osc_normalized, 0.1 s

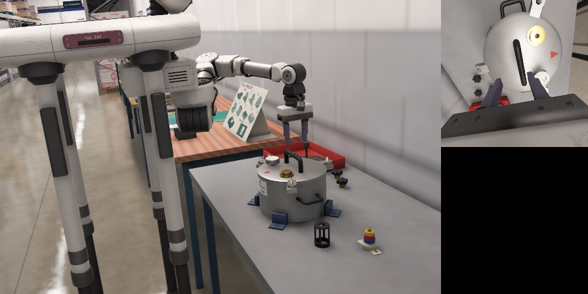R 586 15 246, 0 0 -100, -100 -1 0, 53. Base. Camera -26 -1242 660, 25 92 -29, 95 -29 -9

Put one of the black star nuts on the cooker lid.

[0.114, 0.070, -0.045, 0.000, -0.001, 0.014, -0.03, 0.000, 0.000, 0.000]
